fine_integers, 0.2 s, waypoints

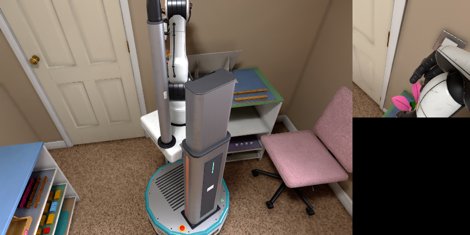R 613 -218 1166, 3 30 -95, 99 -16 -2, 44, tips 21 21 176, 22 112 178, 9 61 105, -14 57 94, -31 55 85. Base. Camera -682 477 1766, 63 -39 -67, -55 -84 -4
61326,-21811,116576,-22175,-18899,-3262,4417,2121,2105,17644,2176,11155,17752,891,6149,10528,-1399,5689,9387,-3051,5547,8487,0,0,0

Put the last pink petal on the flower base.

58686,-24369,118295,-22184,-18893,-3290,4365,2130,2118,17642,2180,11159,17750,874,6161,10478,-1407,5748,9314,-3024,5528,8473,10,19,1
